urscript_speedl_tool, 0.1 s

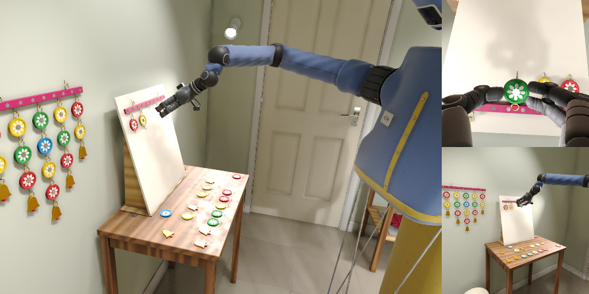R -241 313 1258, -77 61 18, -23 1 -97, 40, tips 0 -31 159, 15 31 160, -15 31 160. Base. Camera 720, 2 35 94, 100 -6 0

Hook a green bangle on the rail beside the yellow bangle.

speedl(in_tool([-0.027, 0.000, 0.045, 0.00, 0.00, 0.00]), a=5)
rq_move(214)
set_thumb([0.000, 0.000, 0.000])
set_index([0.000, 0.000, 0.000])
set_middle([0.000, 0.000, 0.000])
set_base([0.000, 0.000, 0.00])
